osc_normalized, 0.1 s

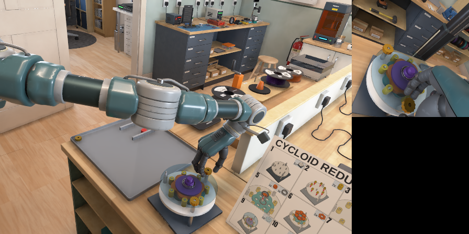R 500 -465 123, 0 -1 -100, -91 41 0, 32, tips 15 23 125, 23 70 125, 6 70 126, -10 40 65, -22 40 58. Base. Camera -46 -775 659, 65 56 -51, 70 -70 12

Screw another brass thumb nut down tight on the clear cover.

[0.002, -0.002, 0.003, -0.002, 0.004, 0.338, 0.33, 0.000, 0.000, 0.000, 0.000, 0.000, 0.000, 0.000, 0.000, 0.000, 0.000, 0.000, 0.000, 0.006, -0.003, 0.008, 0.000, 0.000, 0.000]
